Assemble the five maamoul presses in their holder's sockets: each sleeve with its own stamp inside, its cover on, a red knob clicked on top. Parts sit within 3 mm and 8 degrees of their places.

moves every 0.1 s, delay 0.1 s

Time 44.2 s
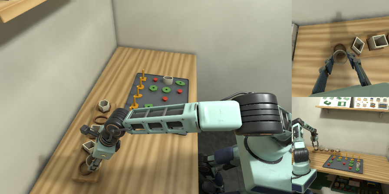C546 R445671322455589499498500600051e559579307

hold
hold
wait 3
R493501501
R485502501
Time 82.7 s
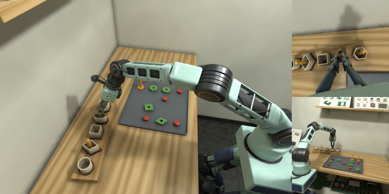C546 R441668386454589499498500600011e547587343

R500506500
hold
hold
R500502500500500500516
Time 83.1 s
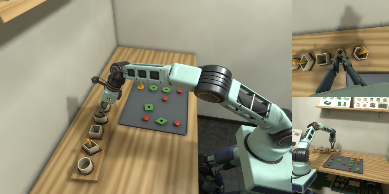C546 R441669386454589499498500600011e547587343

hold
hold
hold
hold
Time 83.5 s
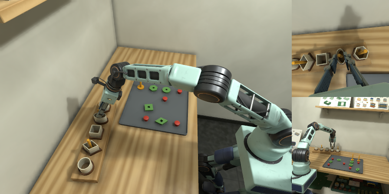C546 R441670386454589499498500600027e547587343

hold
R509495501
R519490504500500500519
R530485513
R536486524
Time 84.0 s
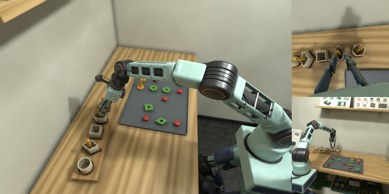C546 R447667387454589499498500600034e549583342

R537488535
R534492542
R530496544
R529498547
